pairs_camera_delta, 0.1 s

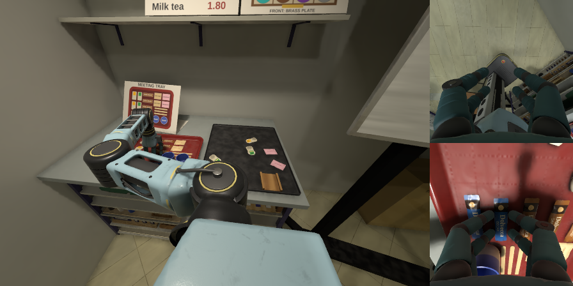R -301 63 737, 0 80 60, 9 -60 80, 22, tips 19 -19 131, 19 19 131, -19 19 131, -19 -19 131. L -246 404 -132, 0 80 60, -63 -47 62, 40, tips 19 28 131, 19 -28 131, -19 -28 131, -19 28 131. Base. Head -83 37. Camera 1314, 0 -80 -60

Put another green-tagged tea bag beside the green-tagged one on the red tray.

R: position x=+0 y=-4 z=-2 grip=+1 thumb thumb_x=+0 thumb_y=+0 thumb_z=+0 index index_x=+0 index_y=+0 index_z=+0 middle middle_x=+0 middle_y=+0 middle_z=+0 ring ring_x=+0 ring_y=+0 ring_z=+0 | L: position x=+0 y=+0 z=+0 grip=+1 thumb thumb_x=+0 thumb_y=+0 thumb_z=+0 index index_x=+0 index_y=+0 index_z=+1 middle middle_x=+0 middle_y=+0 middle_z=+1 ring ring_x=+0 ring_y=+0 ring_z=+1
